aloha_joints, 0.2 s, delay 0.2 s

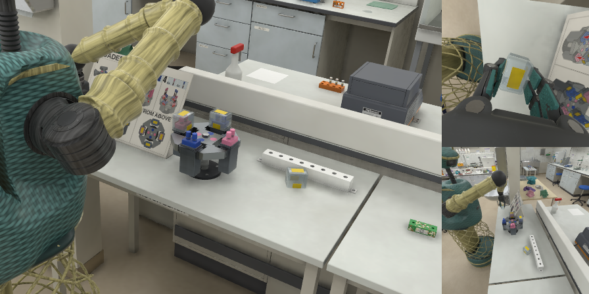R joints 116 -9 70 113 107 59 23, 405 296 89, 1 1 -100, 100 0 1, 46. Torso joints 592. Base. Camera -518 -1110 881, 68 56 -46, 66 -74 7
[2.030, -0.155, 1.230, 1.972, 1.867, 1.034, 0.394, 0.41, 0.592, 0.000, 0.000, 0.000]

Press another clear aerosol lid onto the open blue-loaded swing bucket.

[2.072, 0.045, 1.238, 2.106, 1.894, 1.073, 0.278, 0.34, 0.592, 0.000, 0.000, 0.001]
